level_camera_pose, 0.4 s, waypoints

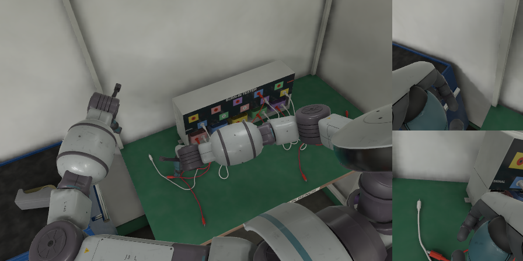R -170 1127 841, -29 96 -3, 6 5 100, 7, tips 24 39 133, 26 78 135, 9 55 93. L -396 892 854, 23 94 26, 96 -16 -25, 7, tips 24 -39 133, 26 -78 136, 8 -55 93. Base. Camera 1190, -6 73 68, 100 8 0
R457782460471596497506505600007t500500500i500500500m500500500 L401723464523594526596484475007t500500500i500500500m500500500 B500500500

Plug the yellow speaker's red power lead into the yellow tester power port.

R457790460470595497506505600007 L401723464523594525596484476007
